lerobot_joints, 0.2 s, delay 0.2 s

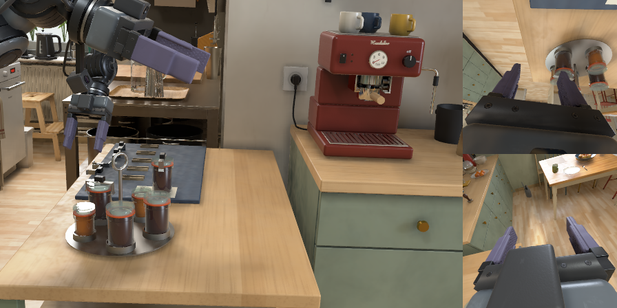R joints -8 22 -6 134 10 -59 16, 526 -291 1227, 93 -9 -36, -10 -100 0, 94. L joints 70 78 -122 119 -34 4 18, 234 275 957, -10 -51 -85, 98 -19 -1, 68. Torso joints 606. Base. Camera 563 -953 1302, 2 96 -28, 100 -1 4
{"right_j1.pos": -7.5, "right_j2.pos": 22.1, "right_j3.pos": -5.7, "right_j4.pos": 134.5, "right_j5.pos": 10.4, "right_j6.pos": -58.7, "right_j7.pos": 15.8, "right_grip.pos": 100, "left_j1.pos": 70.1, "left_j2.pos": 78.0, "left_j3.pos": -122.0, "left_j4.pos": 119.1, "left_j5.pos": -33.7, "left_j6.pos": 4.0, "left_j7.pos": 18.2, "left_grip.pos": 72, "t1.pos": 606.3, "forward.pos": 0.0, "left.pos": 0.0, "turn_left.pos": 0.0}

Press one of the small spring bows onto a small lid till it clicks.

{"right_j1.pos": -7.5, "right_j2.pos": 22.1, "right_j3.pos": -5.7, "right_j4.pos": 134.5, "right_j5.pos": 10.4, "right_j6.pos": -58.8, "right_j7.pos": 15.7, "right_grip.pos": 100, "left_j1.pos": 70.3, "left_j2.pos": 79.6, "left_j3.pos": -121.0, "left_j4.pos": 118.0, "left_j5.pos": -40.1, "left_j6.pos": -11.0, "left_j7.pos": 18.5, "left_grip.pos": 72, "t1.pos": 606.3, "forward.pos": 0.1, "left.pos": 0.1, "turn_left.pos": 0.0}
